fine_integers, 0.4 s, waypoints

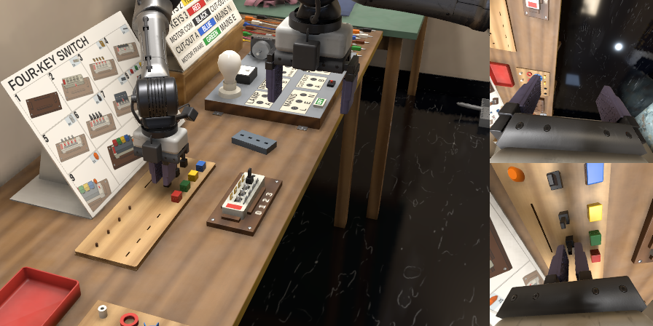R 330 -366 843, 0 0 -100, 0 100 0, 14. L 477 -39 1141, 0 0 -100, 0 100 0, 94. Base. Camera 1263 150 1528, -80 -29 -53, -35 94 0
32975,-36554,84337,72,-31378,-5,1403,47678,-3908,114121,9,-31412,-10,9400,0,0,0

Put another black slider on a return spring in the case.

32971,-36534,84306,73,-31381,-2,3,47679,-3916,114123,9,-31411,-7,9400,-9,2,1
